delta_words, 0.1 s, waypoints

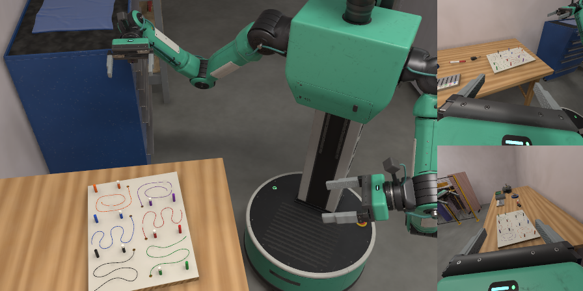R -264 721 1071, 8 23 -97, -100 -1 -9, 110. L 255 760 609, -90 38 19, 28 19 94, 110. Camera 1823, 0 69 72, 100 0 0

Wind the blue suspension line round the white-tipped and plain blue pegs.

R close 5
